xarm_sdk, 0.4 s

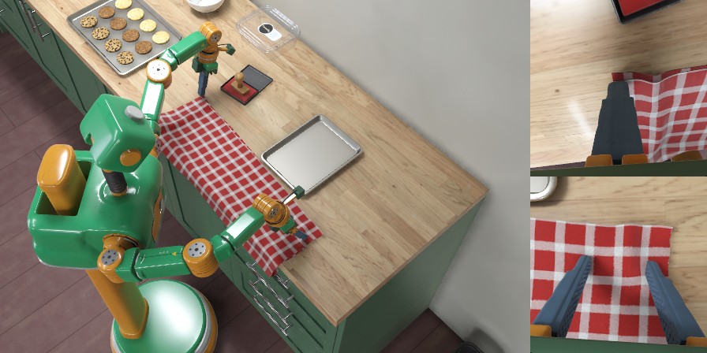R 504 36 928, 33 28 -90, 61 -79 -2, 60. L 171 510 939, -20 -16 -97, 63 -78 0, 0. Camera 519 -808 2439, -6 55 -83, 100 8 -2
right.set_servo_cartesian([504.3, 36.1, 928.1, -178.8, -25.8, 37.2])
right.set_gripper_position(640)
left.set_servo_cartesian([170.6, 509.9, 938.9, 179.8, 14.9, 38.7])
left.set_gripper_position(0)

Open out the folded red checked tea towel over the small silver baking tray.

right.set_servo_cartesian([504.7, 36.3, 926.6, -178.6, -25.6, 37.1])
right.set_gripper_position(641)
left.set_servo_cartesian([170.5, 509.2, 931.6, 179.8, 14.7, 38.6])
left.set_gripper_position(3)
